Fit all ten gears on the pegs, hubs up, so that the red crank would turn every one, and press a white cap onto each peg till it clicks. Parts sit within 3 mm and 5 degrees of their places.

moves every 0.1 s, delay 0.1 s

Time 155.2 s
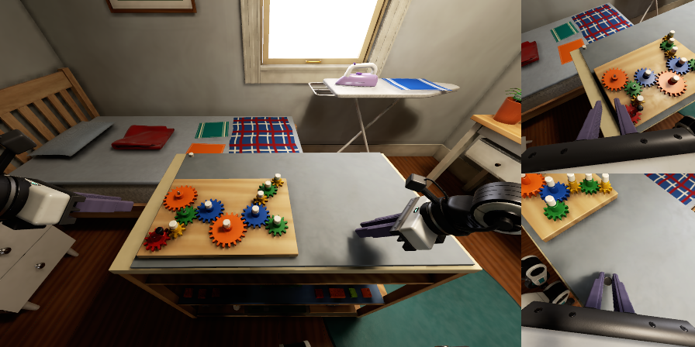C543 R569612312470589535576500565018e637543229 L415586318518582554595500468030e362536219

R448486506500495501500 L469497503495483501500
R448485506501495501500 L472498502495484501500
R448484505501495501500 L477500501496488501500
R448484505500495501500e473477555 L485500501497492500500
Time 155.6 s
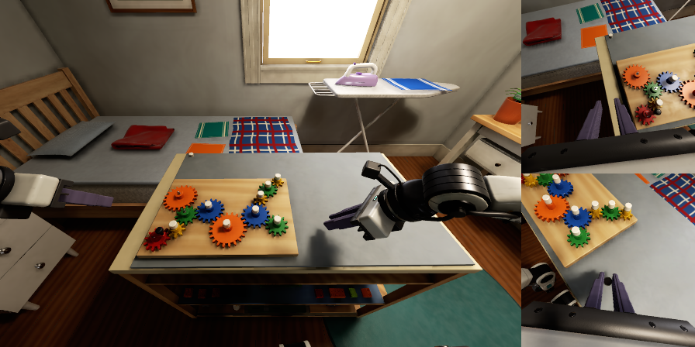C543 R546606315467588533571500570018e634534253 L403585319504587550600500492030e362535221

R448485505500495500500e469478553 L493500501498496500500
R449486506500494500500e464480548 L497500501
R449489505500494501500e462482542 L499500500500499501500
R448490506500495501500
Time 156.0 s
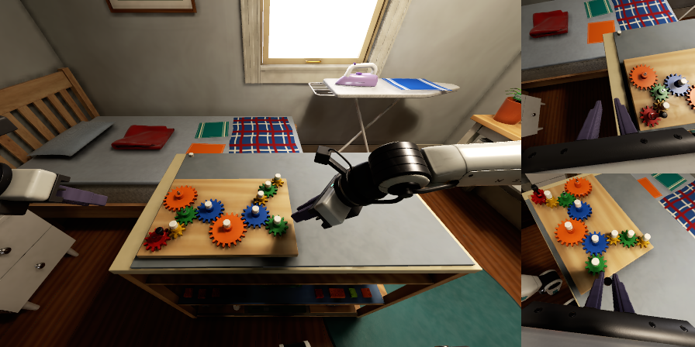C543 R523600318465589530565500576018e620524278 L399585320501588548600500498030e362535222

R448492505500495501500
R448495505501495501500
R449497506501495501500e453494526
R449498506500495500500e452496523
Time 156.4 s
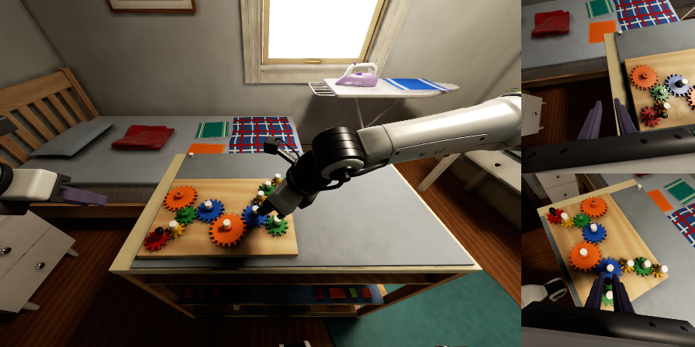C543 R500597321462589527559500580018e601519294 L399585320500588548600501498030e362535223

R448499506500495500500e454498519
R449502505501495501500e453501515
R449503506501495501500
R449503506500495501500
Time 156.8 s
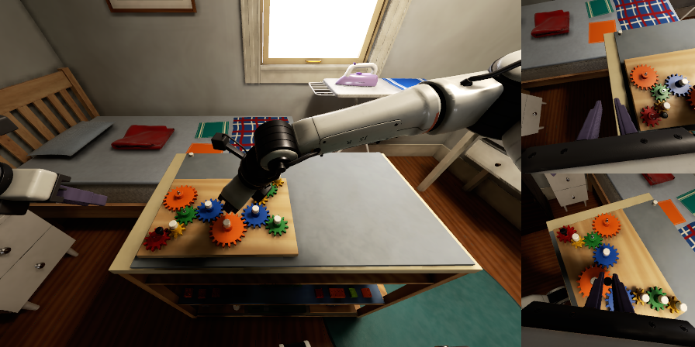C543 R477597323461589524553500585018e579518303 L400585320500588548600501498030e362535223

R449503506501495501500
R451504506501495501500
R454505506501495501500
R462505505501496501500
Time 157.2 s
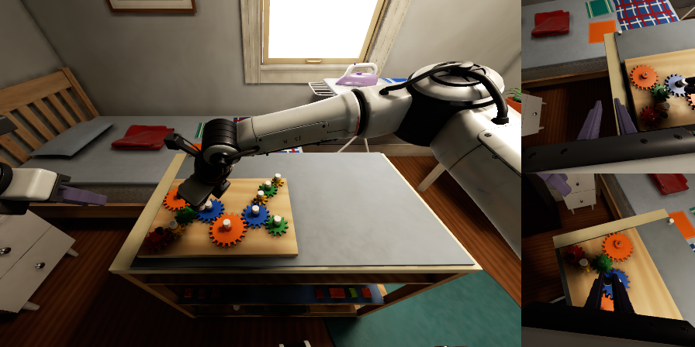C543 R455599326459589521547501588018e559522307 L400585320500588548600501498030e362535223

R472504504501497501500
R483503504
R492503502500499500500
R497502502
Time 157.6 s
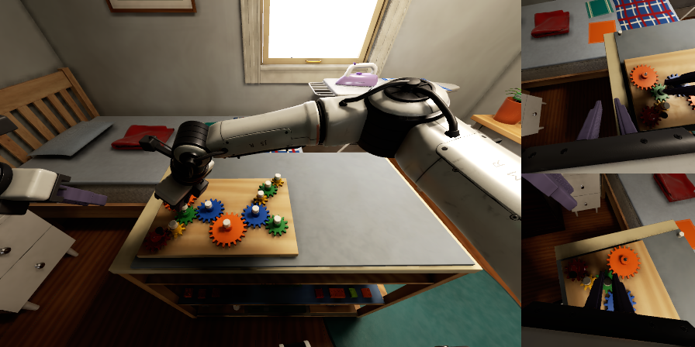C543 R444600327457588520543501590018e547526306 L400585320500588548600501498030e362535223

hold
hold
hold
R500503499
R500506498501500500500
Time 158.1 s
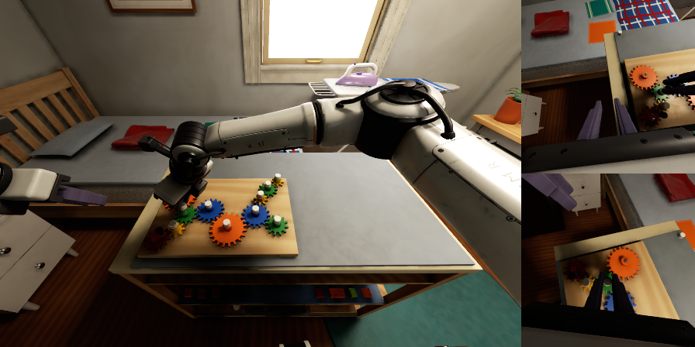C543 R444601328457588520543500590018e546527306 L400585320500588548600501498030e362535223

R500508499
R500507500
R500505500
hold
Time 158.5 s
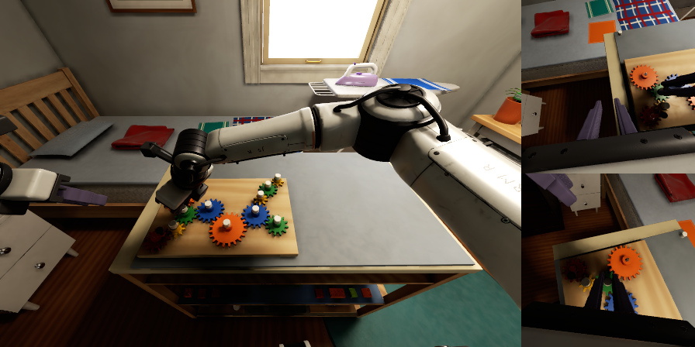C543 R443604327457588520543500590018e545528306 L400585320500588548600501498030e362535223

hold
hold
R501504500
R501508500
R501509500e498502500
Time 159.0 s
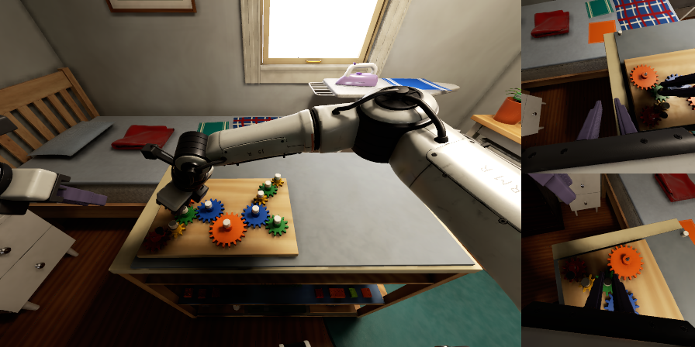C543 R443605327457588521543500590018e545529306 L399585320500588548600501498030e362535223

R501510500e498502500
R501505500e498498499
R501499500e499496499
R501498500e499500500
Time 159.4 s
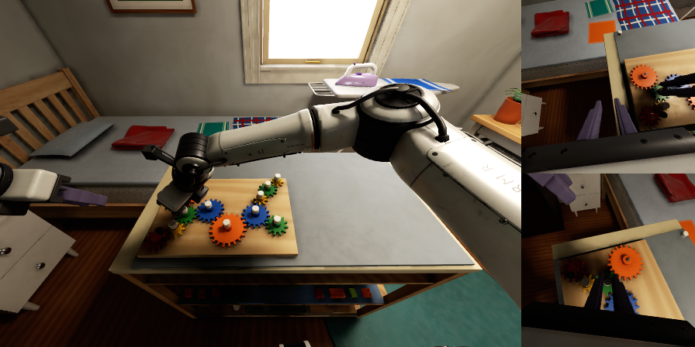C543 R443605327457588521543500590018e545528306 L399585320500588548600501498030e362534223

hold
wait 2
R501498500500500500511
hold
hold
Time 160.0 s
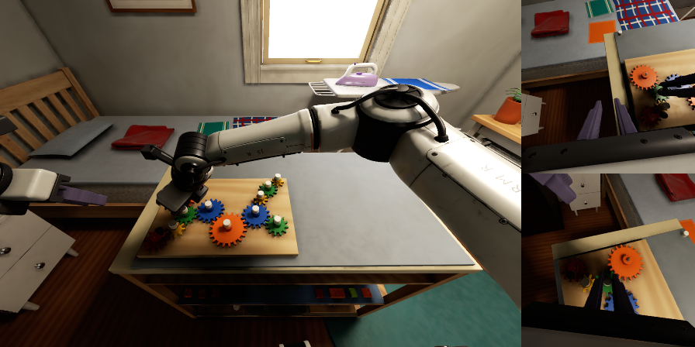C543 R443605327457588521542499591019e545528306 L400585320500588548600501498030e362535223

hold
hold
hold
R500499500
R502493500500501500500
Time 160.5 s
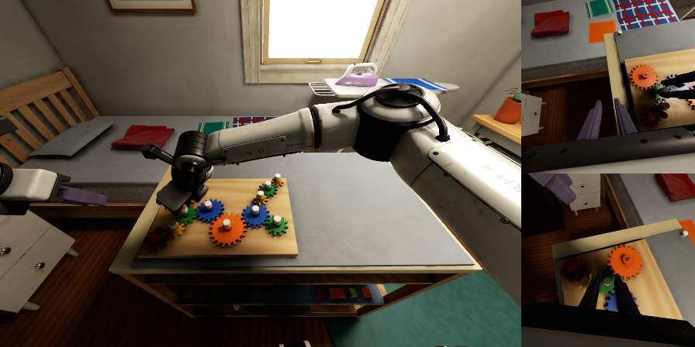C543 R443604327457588520543500590029e545528306 L400585320500588548600501498030e362535223

R505487500
R513485501500502500500
R522484502500504500500
R534485503500507500500
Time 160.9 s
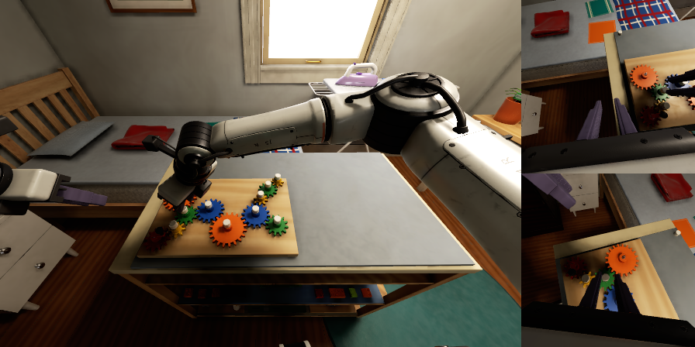C543 R448599327458588522545499589029e548525306 L400585320500588548600501498030e362535223

R543486503500509500540
R549489503499510500500e542484497
R553490504499510500500e544485494
R554490504499510499500
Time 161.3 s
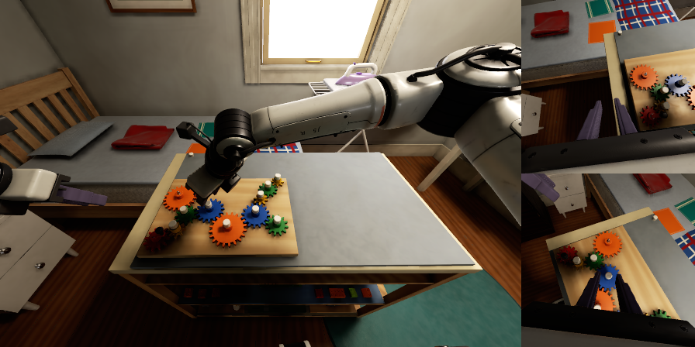C543 R467593328460588527557500582046e564518306 L400585320500588548600501498030e362535223

R554491504500510499500
R554493504500511499500
R555494504499511499500
R554494505499511500500e544496480
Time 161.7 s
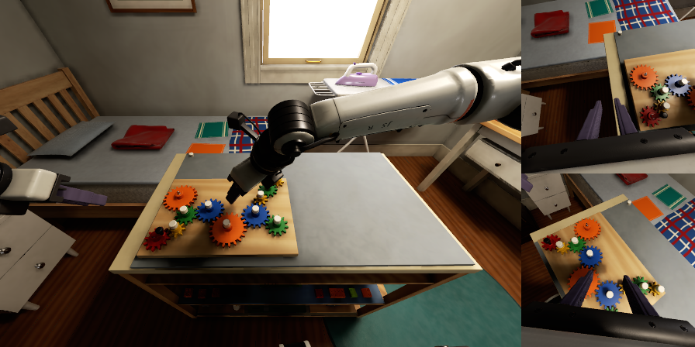C543 R491589330466588533569500572069e585514301 L400585320500588548600501498030e362535223

R555495505500511500500e543498477
R555496504500510499500e541501475
R555497504499510499500e540503472
R554498504499511499500
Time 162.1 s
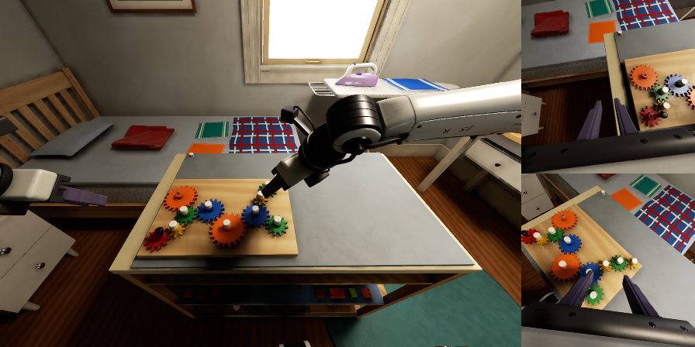C543 R515587331471588538580500560069e604514290 L400585320500588548600501498030e362535223

R554498504500511499500
R554498504500511499500
R554498504500511499500
R554499504500510500500
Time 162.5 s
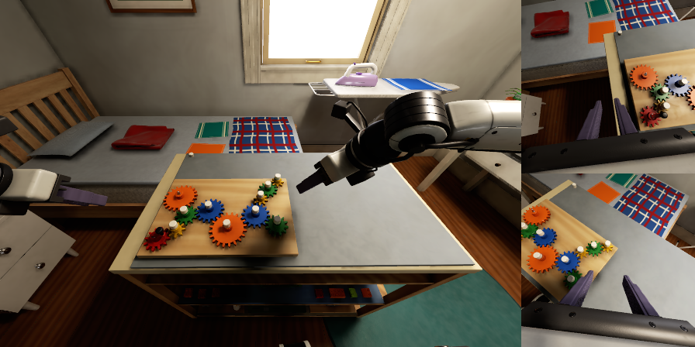C543 R539586332478588543589500546069e621519275 L400585320500588548600501498030e362535222

R554500504500510500500
R555500504500511499500
R554499504500511499500
R550500504500510499500
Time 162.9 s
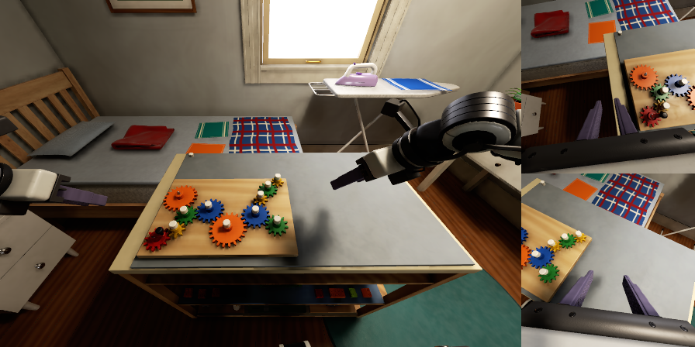C543 R563585333484587546595500532069e632527258 L399585320500588548600501498030e362535222

R545501503500509499500
R536501503500507500500
R525500502500505500500
R514500501500503499500
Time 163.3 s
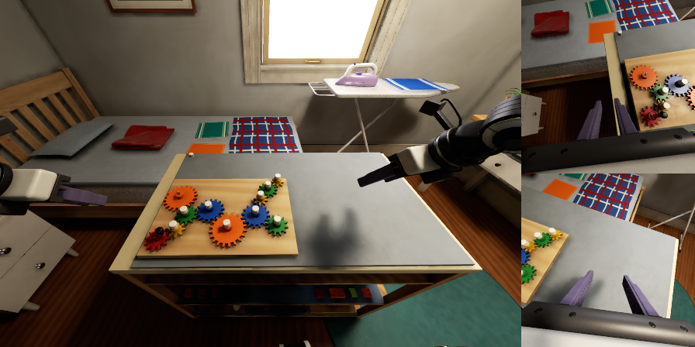C543 R581586334490587547598501520069e636534246 L399585320500588548600501498030e362535223

R506500501500502499500
hold
R500500500
hold
hold
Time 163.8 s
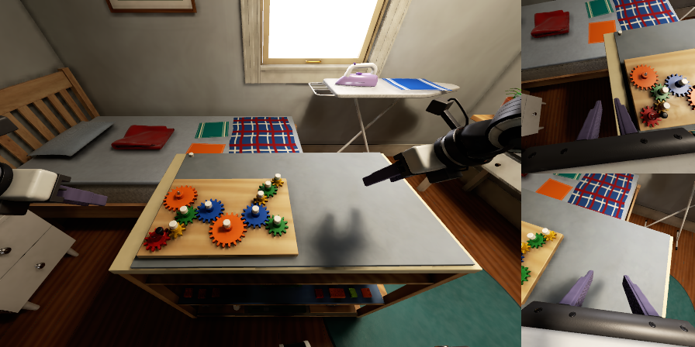C543 R583585335492588548598500518069e636535244 L400585320500588548600501498030e362535223

L501502505501500499505
L503504511
L506506520501500500500
L508507529502499500500e503489526
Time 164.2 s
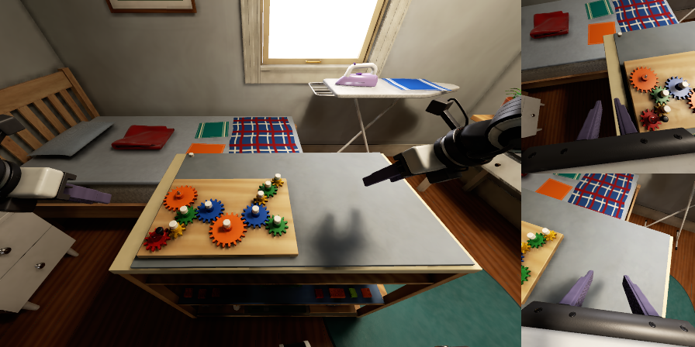C543 R583585335492588548598500518069e636535244 L401587323501587549600500498034e362534224

L510508539504498500500
L512508547505498500500
L514511549504499500500
L513511551505499500500
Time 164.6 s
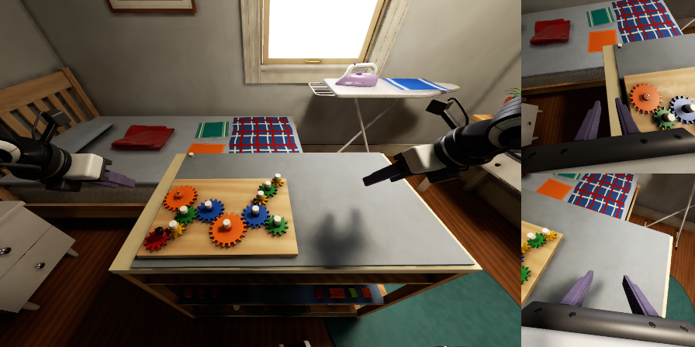C543 R583585335492588548598500518069e636535244 L406590341500585553600500501035e365529239

L513512551505498500500e517496543
L514513551505498500500e521498544
L514513552505499500500
L514513551505499500500
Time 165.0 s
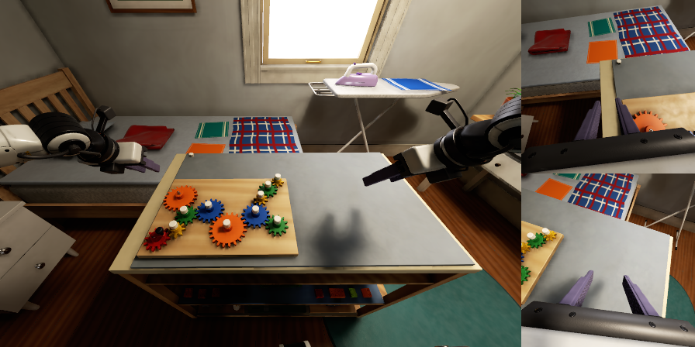C543 R583585334492588548598500518069e636535244 L412596363499581558600500503035e373528259

L513512551506498501500
L513513551506498501500
L514512552505498500500e535512536
L514511551505498500500e539513535
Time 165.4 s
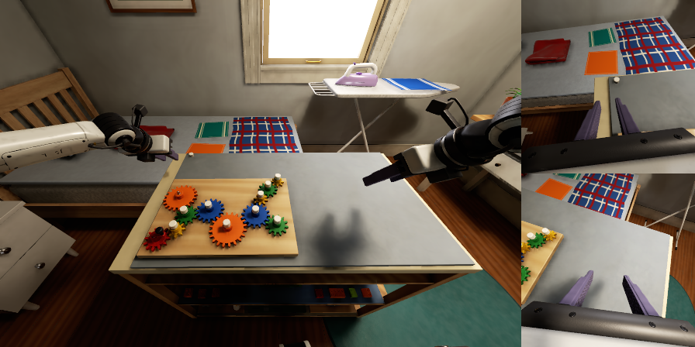C543 R583585335492588548598500518069e636535244 L418602386497577563600500505035e385532276

L513511548505499500500e540515531
L511510543505499501500e540517525
L508509533504499501500
L506508524503499500500
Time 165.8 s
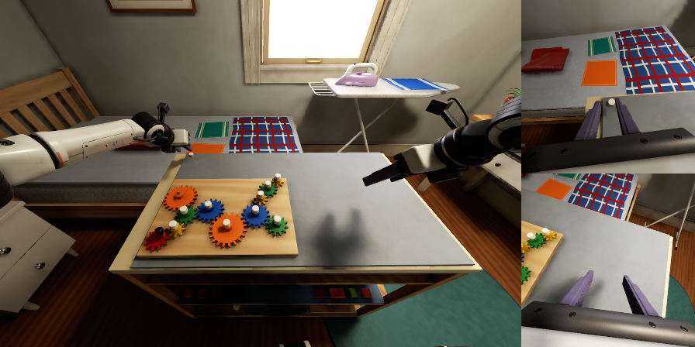C543 R583585335492588548598500518069e636535244 L424606406495573568600500507035e404538289

L503506514
L501505506
hold
hold
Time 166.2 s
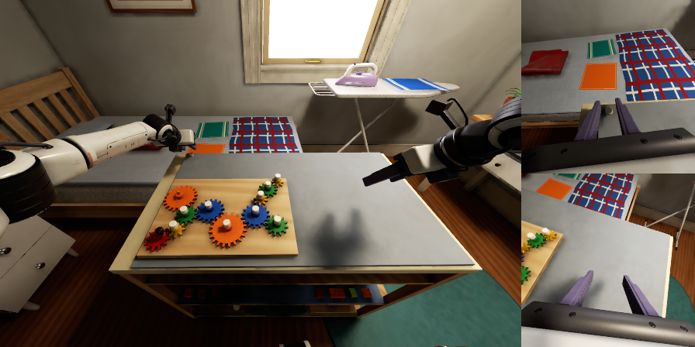C543 R583586335492588548598500518069e636535244 L426609411495572569600500508035e412543293

hold
L498511501501499501500
L497521501
L498521500
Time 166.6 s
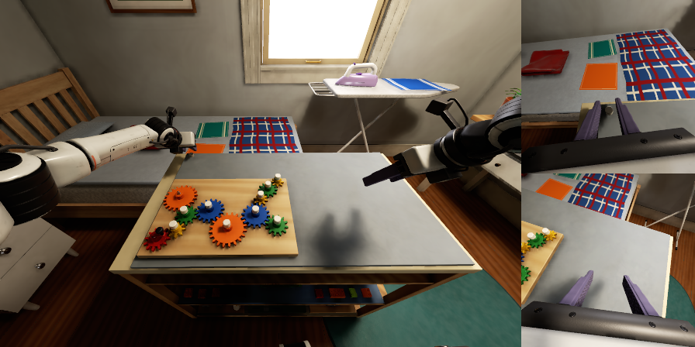C543 R583585335492588548598500518069e636535245 L426611411494572570600500508035e413544293

L500512500
L500505500
L500502500
hold
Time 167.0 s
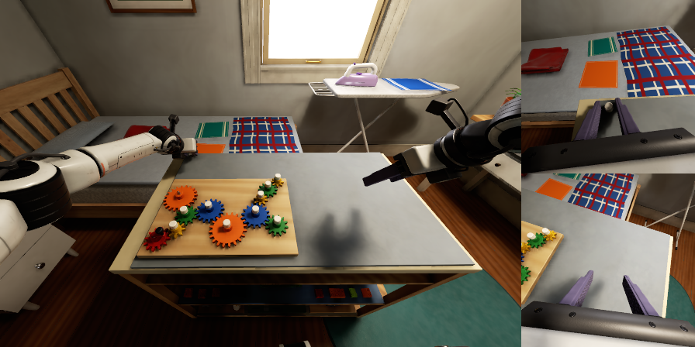C543 R583586335492588548598500518069e636535244 L425617411494572570600500509035e415548293

L500500500500500500465
hold
hold
hold
hold
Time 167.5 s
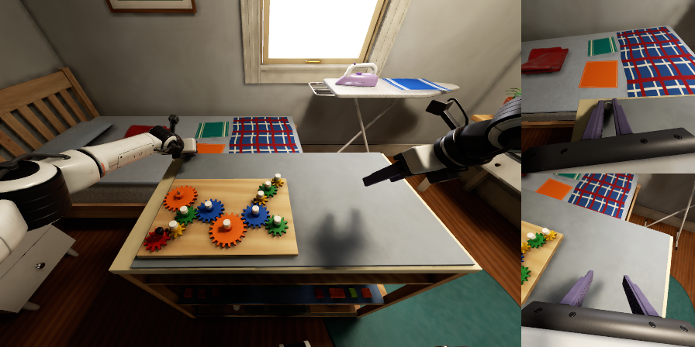C543 R583586335492588548598500518069e636535244 L425617411494572570600500509020e415548293

hold
L500498499
L501490494500501500500
L503482487500503500500
L505479473499506500500
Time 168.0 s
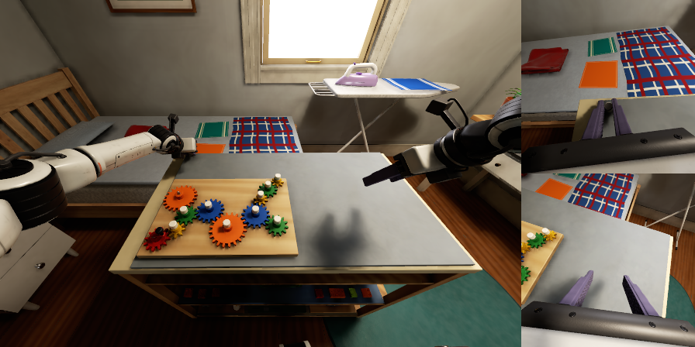C543 R583586334492588548598500518069e636535244 L425615410494571570600500508019e412546292

L507481461499508500500
L508483453499510499500
L510485449499511499500
L511488447499511500500e463485466
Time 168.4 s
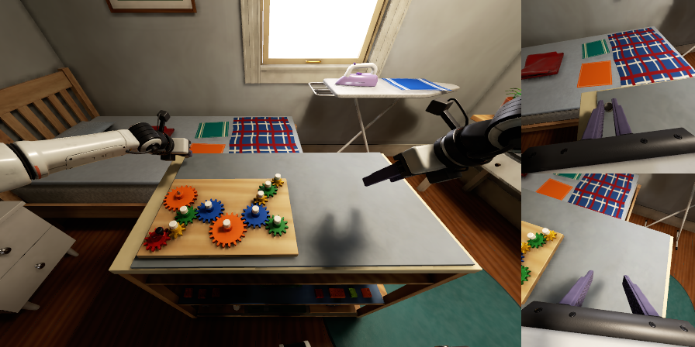C543 R583586335491588548598500518069e636535244 L428606395502571570600501497019e394537283

L511490447499511500500
L511492447499512500500
L510494448499512500500
L510496449499511500500e476497463
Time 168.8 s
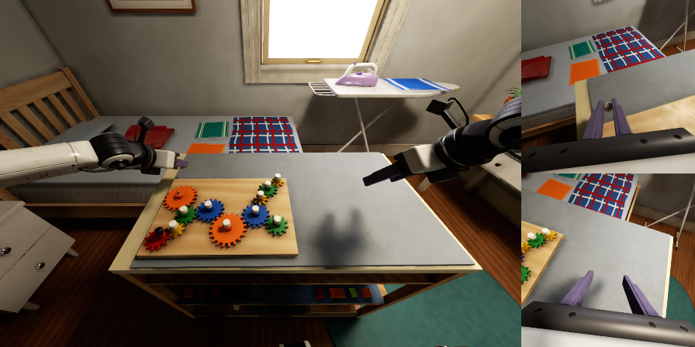C543 R583585335491588548598500518069e636535244 L432601371513571569598501480019e378532268

L510498450499511499500e480497464
L509500458499509500500
L507502469499507500500
L504503482499505500500
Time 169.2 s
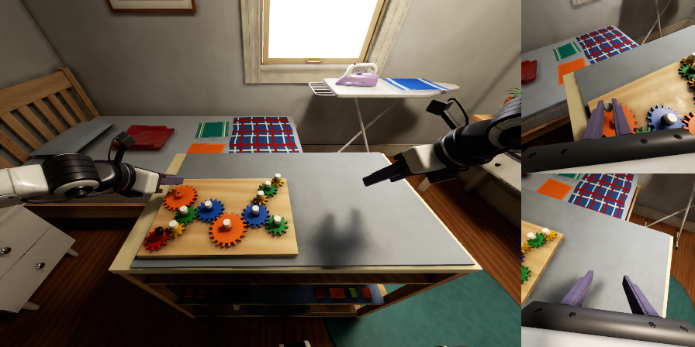C543 R583585335491588548598500518069e636535245 L435600350523571566594501466019e369532253

L502504491
hold
hold
hold
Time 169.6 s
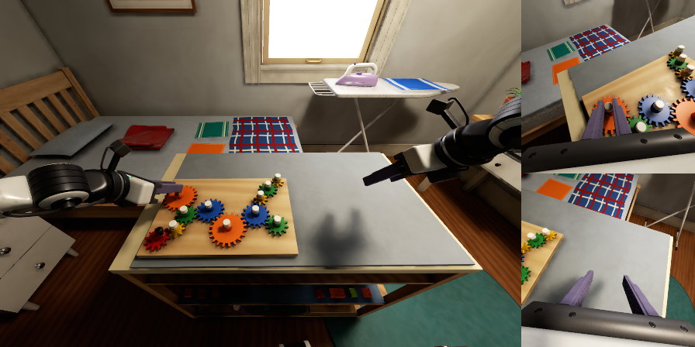C543 R583585335492588548598500518069e636535244 L436601345526572564592500462019e368533250

L499502500
L499504500
L500506500
L500508500
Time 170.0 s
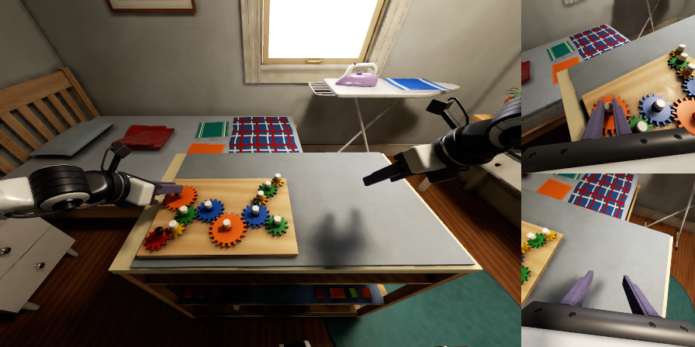C543 R583585335492588548598500518069e636535244 L436602345526572564592500462019e368533250

L500509500
L499509500
L499509500
L499511499
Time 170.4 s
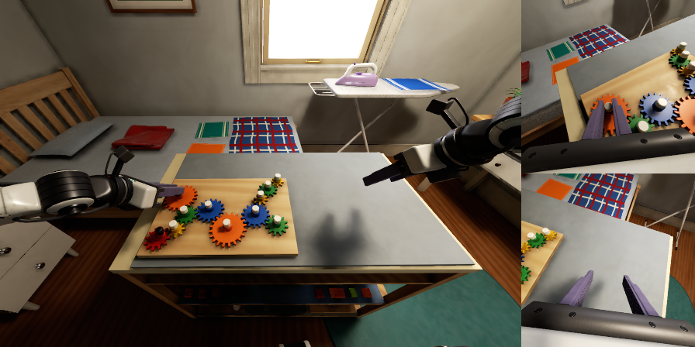C543 R583585335492587548598500518069e636535245 L436604346527571565592501461019e368534250

L499505500498500500500
L499499500
L499498500
hold
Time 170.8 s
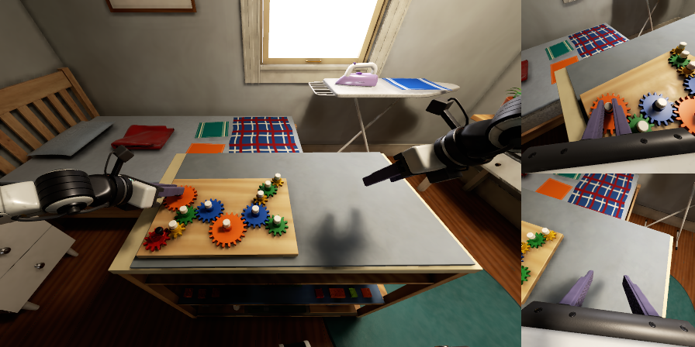C543 R583585334492588547598500518069e636535244 L436604345527572564592500461019e368534250

hold
hold
L499498500500500500511
hold
hold
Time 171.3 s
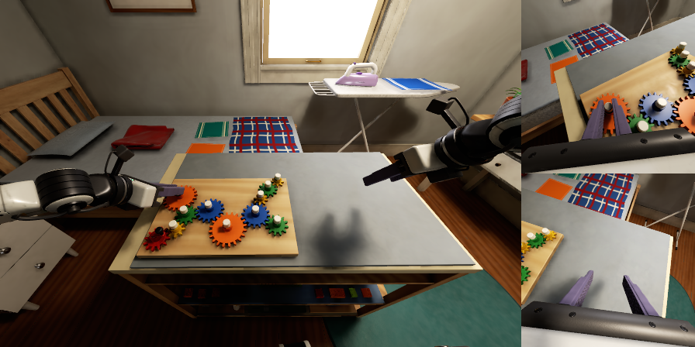C543 R583585334492588548598500518069e636535244 L436604345527572564592499461019e368534250

hold
hold
hold
L500500499
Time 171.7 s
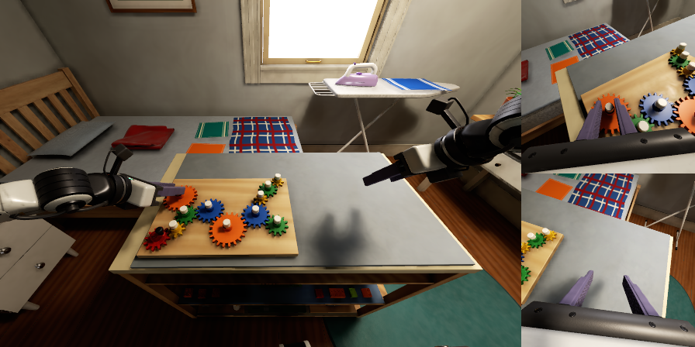C543 R583585335492588548598500518069e636535244 L436603345527572564592500461030e368534250

L499494496
L498487493
L496482487e494493483
L493478481e492494475
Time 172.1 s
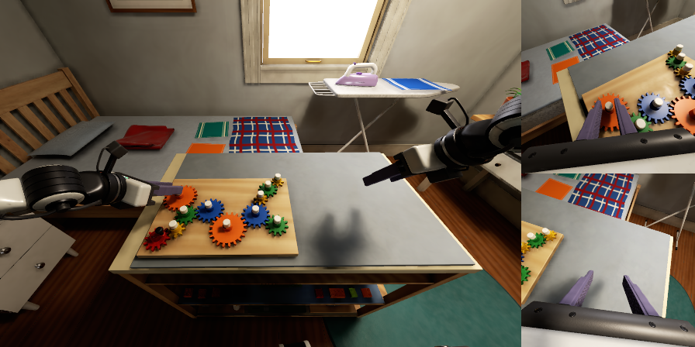C543 R583585335492588548598500518069e636535244 L435600343527572564592500461030e367533248

L491475477e492497470
L490473476500500500540
L490472475
L491472476
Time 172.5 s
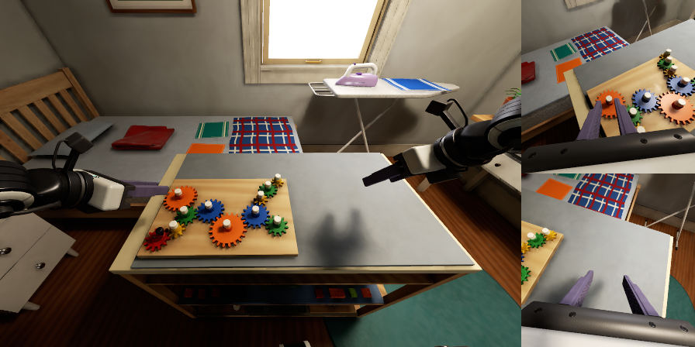C543 R583586335491588548598500518069e636535244 L431589333527572564592500462030e364532235

L492473480
L494476485
L497481492
L499485496
